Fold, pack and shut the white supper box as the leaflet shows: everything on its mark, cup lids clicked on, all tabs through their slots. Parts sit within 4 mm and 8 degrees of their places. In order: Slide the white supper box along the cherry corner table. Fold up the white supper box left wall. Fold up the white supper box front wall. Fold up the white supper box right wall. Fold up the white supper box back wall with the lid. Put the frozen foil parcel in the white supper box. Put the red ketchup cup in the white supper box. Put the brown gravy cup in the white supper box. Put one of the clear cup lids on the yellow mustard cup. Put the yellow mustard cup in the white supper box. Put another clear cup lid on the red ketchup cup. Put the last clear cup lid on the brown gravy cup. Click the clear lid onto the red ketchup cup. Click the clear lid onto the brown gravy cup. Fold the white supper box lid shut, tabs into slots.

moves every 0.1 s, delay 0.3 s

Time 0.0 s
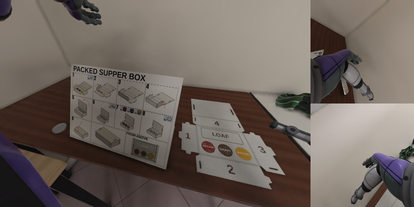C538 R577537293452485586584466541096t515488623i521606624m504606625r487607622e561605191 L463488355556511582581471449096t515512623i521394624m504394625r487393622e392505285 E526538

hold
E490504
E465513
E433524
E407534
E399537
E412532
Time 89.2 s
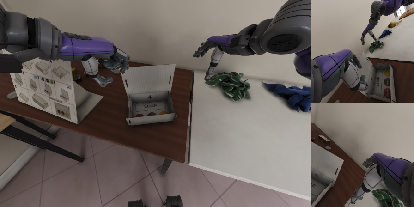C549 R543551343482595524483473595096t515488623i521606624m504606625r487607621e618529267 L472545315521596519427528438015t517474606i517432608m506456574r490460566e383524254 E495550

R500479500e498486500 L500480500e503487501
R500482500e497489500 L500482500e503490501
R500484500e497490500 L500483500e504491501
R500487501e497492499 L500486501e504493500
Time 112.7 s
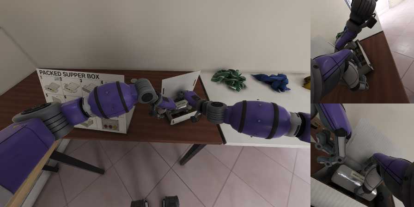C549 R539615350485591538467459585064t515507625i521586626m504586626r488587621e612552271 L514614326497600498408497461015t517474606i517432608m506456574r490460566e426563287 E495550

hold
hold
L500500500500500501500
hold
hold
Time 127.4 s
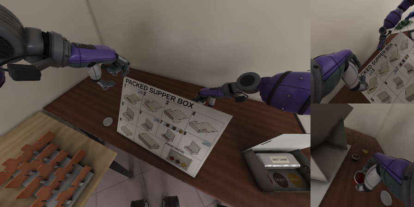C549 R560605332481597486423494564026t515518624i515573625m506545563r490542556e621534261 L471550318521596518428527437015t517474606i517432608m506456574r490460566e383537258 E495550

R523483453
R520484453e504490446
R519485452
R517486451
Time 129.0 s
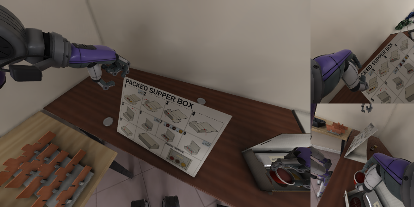C549 R606598261480597485424494565026t515519624i515573625m506545563r489543556e616525192 L471551318520596518428527437015t517474606i517432608m506456574r490460566e383537258 E495550

hold
Rt500515497
hold
hold
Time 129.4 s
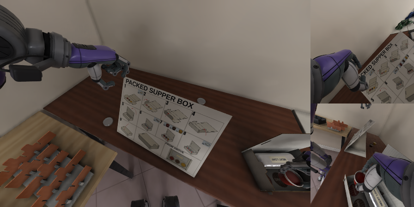C549 R613602261480597485424494565026t515519624i515573625m506545563r489543556e617527194 L471551318520596518428527437015t517474606i517432608m506456574r490460566e383537258 E495550

R501511501
R502522501
R501529501
R500533501
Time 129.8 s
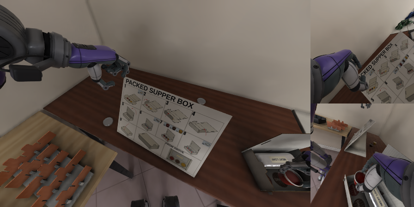C549 R613602261480597485424495565026t515519624i515574625m506545563r489543556e618527195 L471551318520596518428527437015t517474606i517432608m506456574r490460566e383537258 E495550

R500530500
R500524500
R500517500
R500511500
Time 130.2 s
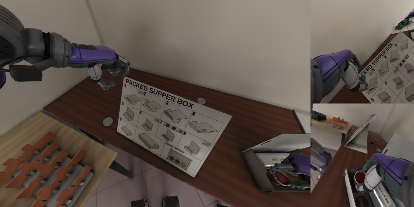C549 R613616261480597485424495565026t514519624i515574625m506545563r489543556e620532200 L471551318520596518428527437015t517474606i517432608m506456574r490460566e383537258 E495550

R500505500
hold
hold
Rt501511498i501489498
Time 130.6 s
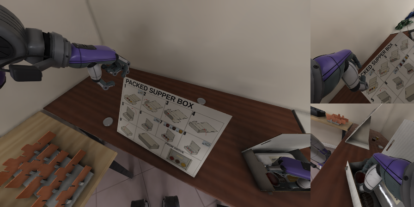C549 R613622261480597485424495565026t514519624i515574625m506545563r489543556e621534202 L471551318520596518428527437015t517474606i517432608m506456574r490460566e383537258 E495550

Rt500504500i500496500
Rt500499500i500501500
Rt500499500i500501500
Rt500499500i500502500
Rt500498500i500502500
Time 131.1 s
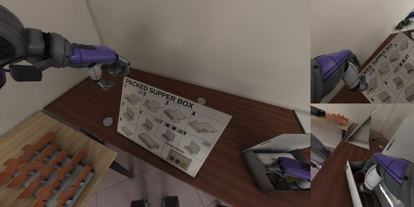C549 R613623262480597485424495565027t514518624i515574626m506545563r489543556e621534202 L471551318520596518428527437015t517474606i517432608m506456574r490460566e383537258 E495550

Rt500495500i500506500m500499502r500499502
Ri500505500m500499506r500499505
Rt501497500m500498507
Rm500499507r501499506
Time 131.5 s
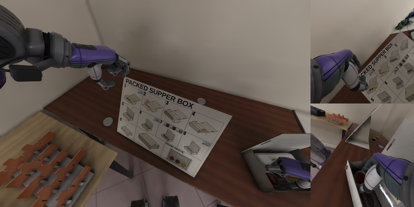C549 R613623261480597485424495565032t514515624i515578625m506545563r489543556e621534202 L471551318520596518428527437015t517474606i517432608m506456574r490460566e383537258 E495550

Rm500500505r501499505
Rm500501504r500499504
Rr500499503
hold
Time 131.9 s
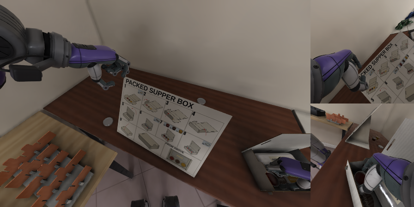C549 R613623261480597485424495565036t515512624i515581625m506543572r490541563e621534202 L471551318520596518428527437015t517474606i517432608m506456574r490460566e383537258 E495550

R500499500
R500490499
R500478499
R500465500
R497455501
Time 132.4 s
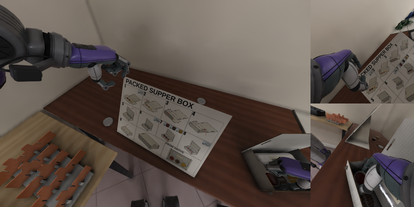C549 R613622261480597485424495565036t515512624i515581625m506544574r490540566e621533201 L471551318520596518428527437015t517474606i517432608m506456574r490460566e383537258 E495550

R484456502501499499500
R468464504502497498500e489487481
R458473508502497498500
R454479512503497498500
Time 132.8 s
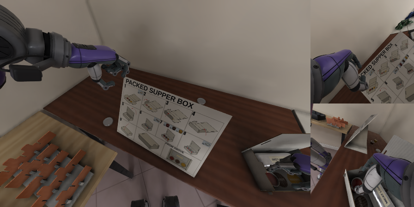C549 R612605262481597485424495565036t515512624i515581625m506544574r490540566e618526195 L471551318520596518428527437015t517474606i517432608m506456574r490460566e383537258 E495550

R454483520503498498500
R460487529502500498500
R471493541
R482498548501501501500
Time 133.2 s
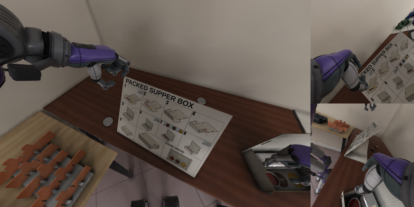C549 R594594266486598488421496561036t515512624i515581625m506544574r490540566e616521192 L471550318520596518428527437015t517474606i517432608m506456574r490460566e383537258 E495550

R486502553
R485505551500500501500
R479507550500498501500
R475508547500497500500
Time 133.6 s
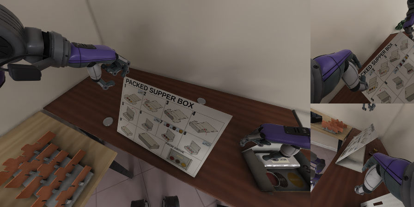C549 R582591284487599489421496562036t515512624i515581625m506544574r490540566e624522211 L471550318520596518428527436015t517474606i517432608m506456574r490460566e383537258 E495550

R472508545501496499500
R469509541501496499500
R465509540501495499500
R464509537501495499500
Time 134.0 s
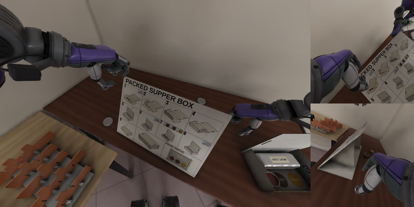C549 R572594305487598488419496559036t515512624i515581625m506544574r490540566e627527237 L471550318520596518428527436015t517474606i517432608m506456574r490460566e383537258 E495550

R461509536501495499500e483509553
R459509534501494499500
R458509533502494498500
R457511530502494498500
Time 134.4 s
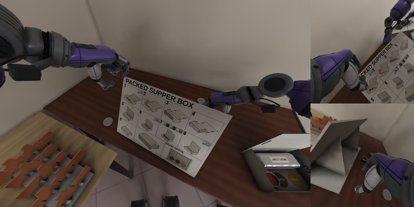C549 R557598322489599487415497553036t515512624i515581625m506544574r490540566e621533261 L471550318520596518428527436015t517474606i517432608m506456574r490460566e383537258 E495550

R456510529502494498500
R456510528502494498500e465506542
R456511526502494499500
R457511525502494499500
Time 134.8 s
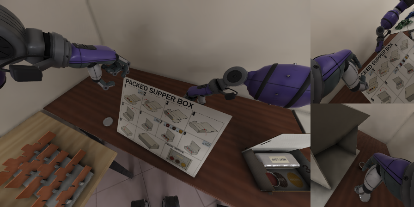C549 R538603336492599488410499544036t515512624i515581625m506544574r490540566e609538281 L471551318520596518428527436015t517474606i517432608m506456574r490460566e383537258 E495550

R466511519502495499500
R475510512502496499500
R488506505
hold
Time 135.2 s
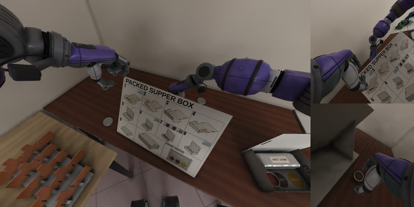C549 R519607347495599489407500536036t515512624i515581625m506544574r490540566e593541296 L471550318520596518428527436015t517474606i517432608m506456574r490460566e384537258 E495550

R501500500
R500500500500500500500
hold
hold
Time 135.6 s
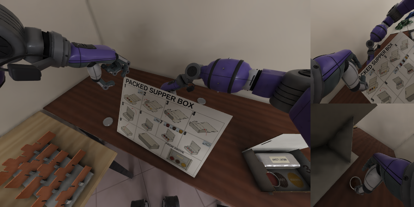C549 R514609349496599490406500533036t515512624i515581625m506544574r490540566e589542297 L471550318520596518428527437015t517474606i517432608m506456574r490460566e383537258 E495550

hold
R501508500t500498500i500503500
R501516500t500495500i500506500
R500523500
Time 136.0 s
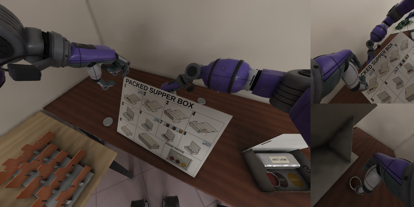C549 R514609349496599490406500533036t515512624i515581625m506544574r490540566e589542297 L471550318520596518428527437015t517474606i517432608m506456574r490460566e383537258 E495550

R500525500e494510501
R500522500
R501515500
R500508500
